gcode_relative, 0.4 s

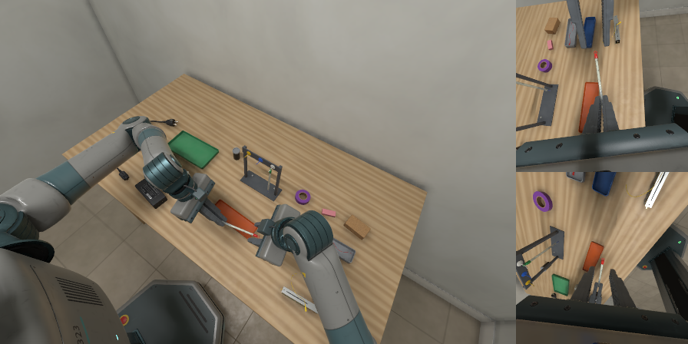R 513 -101 189, -4 46 -89, -91 -38 -16, 36. L 473 17 140, 24 -38 -89, -92 -38 -8, 5. Camera 355 -253 827, 40 39 -83, 72 -69 2

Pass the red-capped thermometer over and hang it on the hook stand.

T1 G91 G1 X0.0 Y3.5 Z-11.3 A0.0 B-0.4 C0.2 S32.9
T2 G91 G1 X0.0 Y0.9 Z0.3 A0.0 B0.0 C0.0 S0.0
